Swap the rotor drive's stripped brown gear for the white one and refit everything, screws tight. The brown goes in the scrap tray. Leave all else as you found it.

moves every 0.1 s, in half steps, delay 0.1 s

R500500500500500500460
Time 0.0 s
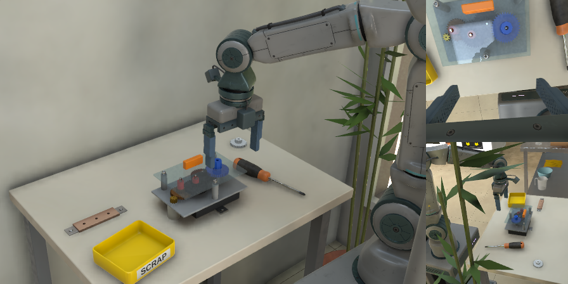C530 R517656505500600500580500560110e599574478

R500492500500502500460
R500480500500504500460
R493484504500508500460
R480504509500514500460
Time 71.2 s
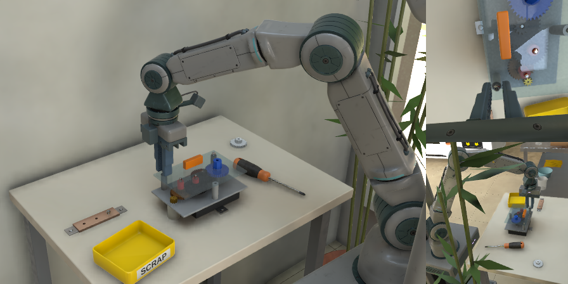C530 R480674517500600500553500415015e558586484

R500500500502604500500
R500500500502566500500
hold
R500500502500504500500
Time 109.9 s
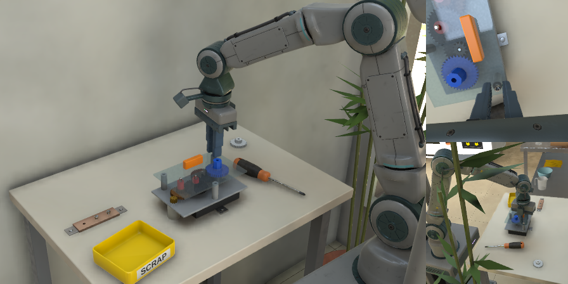C530 R508674539500600500457500590015e579580498

R500500500500612500500
R500500500500612500500e492500485
R500500500500614500500
R500500500500614498500
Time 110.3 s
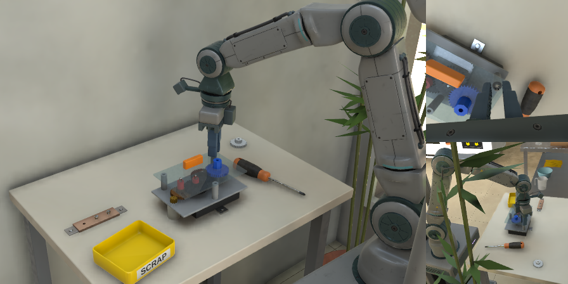C530 R508674539500600500538500593015e578580496

R502500501500612498500
R500500502500612500500
R500500500500612500500
R500500500500614500500
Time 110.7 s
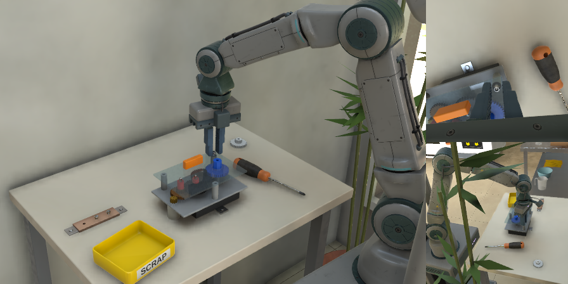C530 R508674539500600500594500534015e576580494

R500500500500614500500
R500500498500612498500
R500500500500612498500
R500500500500612500500
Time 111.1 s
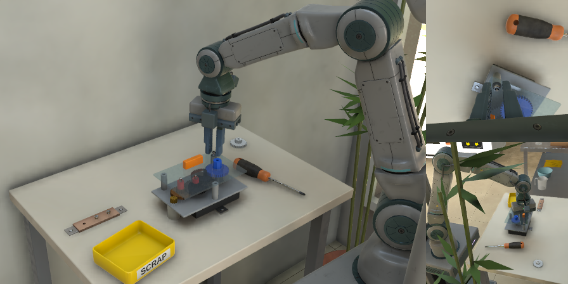C530 R508674539500600500588500453015e575580492

R500500500500612500500
R500500500500612500500
R500500500500614498500
R500500500500606498500
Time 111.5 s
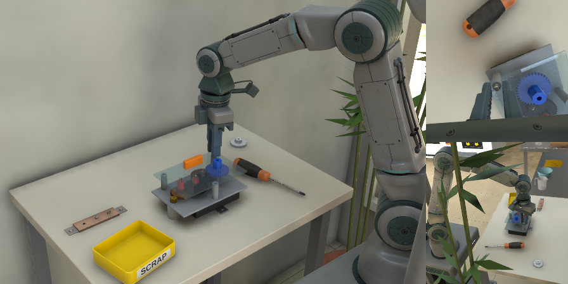C530 R508674539500600500525500403015e574580490

R500500500500566500500
R500500500500524500500
hold
R500500500
